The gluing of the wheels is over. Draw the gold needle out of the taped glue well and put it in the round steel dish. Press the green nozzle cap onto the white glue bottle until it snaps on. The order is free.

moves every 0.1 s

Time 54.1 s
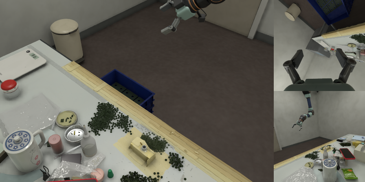C545 R527619466431566529501541409096e639559435

hold
B500499502
B499497509
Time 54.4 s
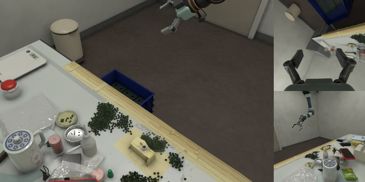C545 R526619466431566529501541409096e639559436

B499495518
B498492527
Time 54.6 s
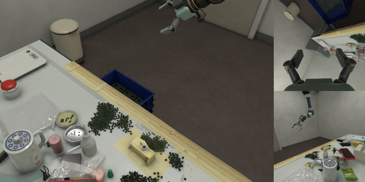C545 R525619464430566527503541409096e639559437

B498489536
B497487544
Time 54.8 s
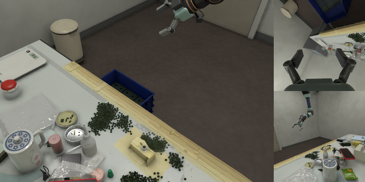C545 R523619462429566524508541409096e637559440

B497484553
B496482559
